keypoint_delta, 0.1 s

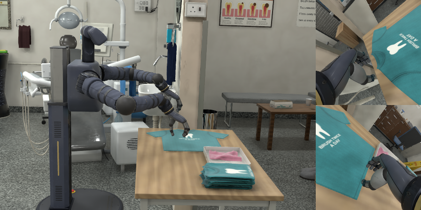R 133 618 2148, 0 100 0, 100 0 3, 44, tips 15 18 124, 21 76 125, 4 76 125, -12 77 122, -27 79 109. L 117 573 2541, 0 100 0, -100 0 -6, 44, tips 15 -18 124, 21 -76 125, 4 -76 126, -12 -77 121, -28 -79 109. Base. Camera 705, 1 21 98, 100 -3 0

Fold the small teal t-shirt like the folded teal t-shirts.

R500499500496500500505500500t500500500m500500500r500500500l500500500 L501511494495500500504500499t500500500i500500500m500500499r500500500l500500500 B500500500
